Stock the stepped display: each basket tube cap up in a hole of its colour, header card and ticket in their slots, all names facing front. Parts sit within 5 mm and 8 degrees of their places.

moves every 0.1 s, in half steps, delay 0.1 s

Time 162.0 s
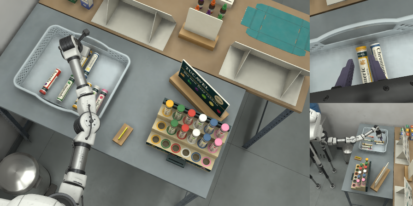C568 R442891471517591537591500459035e456849362

hold
R500524500
R500548500500502500500
R502560501
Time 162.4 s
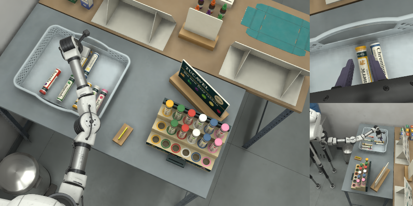C568 R442894470517591537591500458035e456850362

R501552503
R500546500
R497538501
R500524500
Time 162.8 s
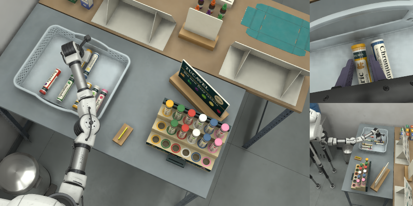C568 R442904471518591537591500458035e455855362

R500510500
hold
hold
R500502500500500500465
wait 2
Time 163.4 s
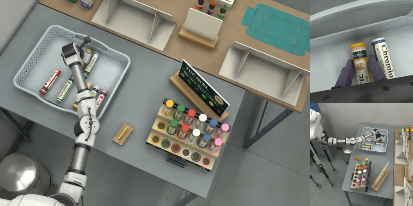C568 R442906471517591537591500458035e455856362

hold
hold
hold
R500484500
R500452500
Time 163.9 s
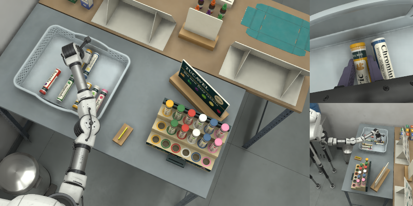C568 R442906471518591537591500458028e455856362

R508422493502500505500
R522414477505500513500
R542428460506498523500e607520468
R558448441509496531500e628550449
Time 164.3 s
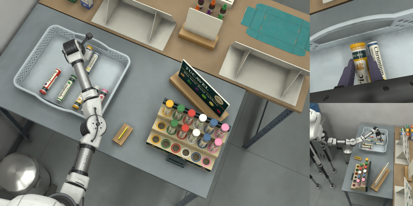C568 R445892468512591539591506458028e462853361

R568460429512494535500
R572462422513492533500
R571460419513490529500
R570460416513490524500
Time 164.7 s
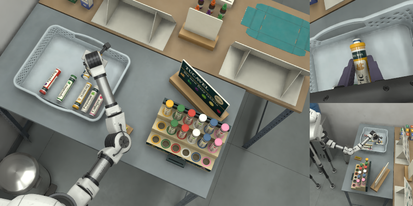C568 R458883454491587548588529464028e487864348

R570462416514490518500
R570462416514490513500
R569462414514490507500
R570462412515490501500e543540421
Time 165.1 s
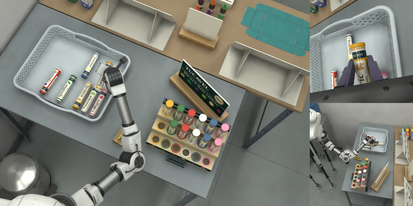C568 R472875437478580555586542473028e503874331

R570466412516492495500
R570468412516494490500
R571470410517498484500
R574472409519500480500
